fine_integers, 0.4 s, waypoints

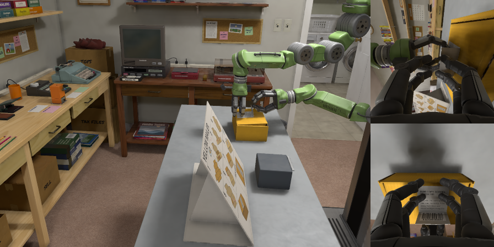R 629 37 974, 0 1 -100, 6 -100 -1, 31, tips 18 -23 147, 18 23 147, -18 21 147, -18 -23 147. L 550 33 1024, 98 7 -18, -18 0 -98, 16, tips 19 23 148, 18 -8 145, -18 -7 145, -18 15 146. Base. Camera 759 1457 1522, 8 -91 -40, -100 -9 1
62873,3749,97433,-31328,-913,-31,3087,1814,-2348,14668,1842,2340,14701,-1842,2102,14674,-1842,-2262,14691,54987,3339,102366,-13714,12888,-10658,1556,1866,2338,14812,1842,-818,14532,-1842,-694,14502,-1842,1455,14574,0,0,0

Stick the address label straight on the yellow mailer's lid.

62073,3637,96106,-31388,-948,-18,3100,1834,-2388,14722,1842,2352,14696,-1842,3002,14974,-1842,-2807,14912,55485,3319,104213,-12806,12044,-11386,1483,1859,1587,14672,1842,-1518,14632,-1842,-1594,14702,-1842,1555,14674,-6,14,3
